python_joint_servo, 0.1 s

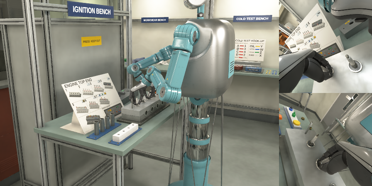R joints 65 -7 -94 49 89 -104 -147, 364 -20 107, 1 -1 -100, -89 -45 0, 6, tips 15 35 124, 24 58 126, 7 54 125. L joints 7 17 -43 118 -19 -95 66, 365 144 108, 0 0 -100, -91 -42 0, 10, tips 15 -32 124, 24 -55 126, 6 -60 125. Torso joints 450. Base. Camera -393 1513 572, 46 -85 -25, -88 -48 0
right.servo_j([1.137, -0.129, -1.634, 0.857, 1.545, -1.820, -2.560])
right.gripper.move(0.006)
right.move_thumb(0.015, 0.035, 0.124)
right.move_index(0.024, 0.058, 0.126)
right.move_middle(0.007, 0.054, 0.125)
left.servo_j([0.114, 0.305, -0.743, 2.065, -0.331, -1.661, 1.146])
left.gripper.move(0.010)
left.move_thumb(0.015, -0.032, 0.124)
left.move_index(0.024, -0.055, 0.126)
left.move_middle(0.006, -0.060, 0.125)
torso.move(0.450)
base.move(0.000, 0.000, 0.000)

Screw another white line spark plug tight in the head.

right.servo_j([1.115, -0.034, -1.551, 0.897, 1.644, -1.720, -2.282])
right.gripper.move(0.000)
right.move_thumb(0.016, 0.043, 0.122)
right.move_index(0.023, 0.053, 0.124)
right.move_middle(0.006, 0.051, 0.124)
left.servo_j([0.129, 0.485, -0.759, 2.126, -0.104, -1.433, 0.932])
left.gripper.move(0.000)
left.move_thumb(0.016, -0.038, 0.123)
left.move_index(0.023, -0.052, 0.125)
left.move_middle(0.006, -0.057, 0.124)
